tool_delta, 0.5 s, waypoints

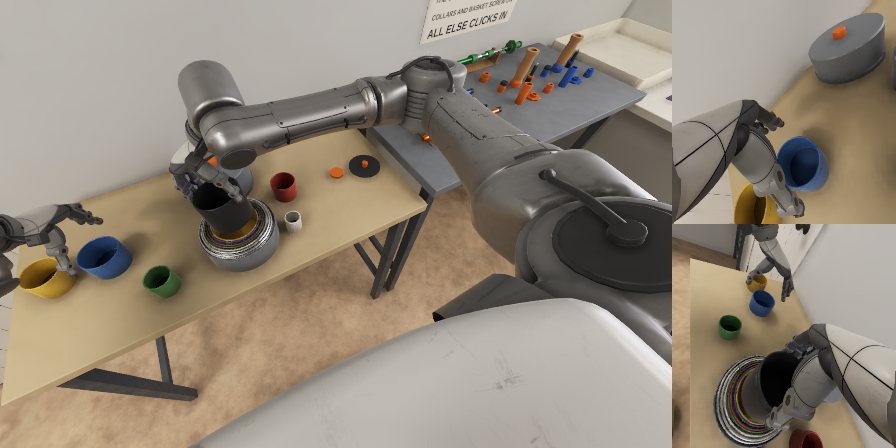R -252 442 374, 15 99 -5, -95 15 26, 91, tips 10 -5 133, 25 101 136, 7 105 135, -11 102 132. L -548 529 312, 0 100 0, 21 0 -98, 104, tips 8 15 130, 25 -115 134, 7 -118 133, -11 -118 129. Base. Camera 625, 0 82 57, 100 0 0

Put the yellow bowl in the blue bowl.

R499498500500500500486t497523501i499489501m500493500r501496500 L502498500t500500500i500496498m500500499r500501500 B500499500
